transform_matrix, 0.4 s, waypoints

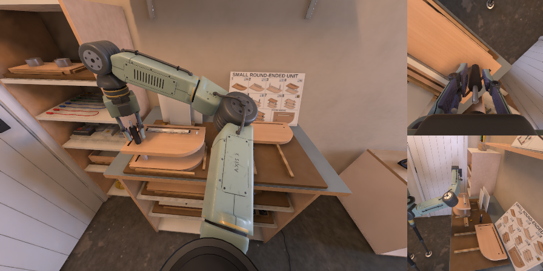R 602 291 175, 0 0 -100, -62 79 0, 31. Base. Head 5 40. Camera 241 7 488, 76 7 -64, 9 -100 0
matrix: -0.785 -0.619 -0.002 0.602 -0.619 0.785 -0.001 0.291 0.002 0.000 -1.000 0.175; gripper: 0.031
base: 0.000 0.000 0.000
head: 0.088 0.696

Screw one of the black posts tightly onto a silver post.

matrix: -0.992 -0.123 -0.001 0.602 -0.123 0.992 0.001 0.291 0.001 0.002 -1.000 0.175; gripper: 0.000
